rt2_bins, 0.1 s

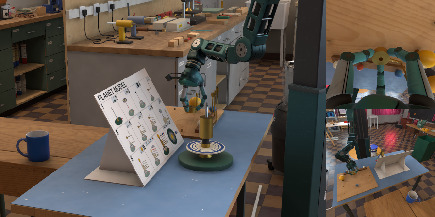R 430 25 66, 0 0 -100, 15 -99 0, 36, tips 0 -26 152, 23 13 152, -23 13 152. Base. Camera -968 1609 647, 67 -69 -27, -71 -70 0

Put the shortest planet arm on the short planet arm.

0 126 131 134 128 128 124 218 128 128 128 128 128 128 128 128 128 128 128 128
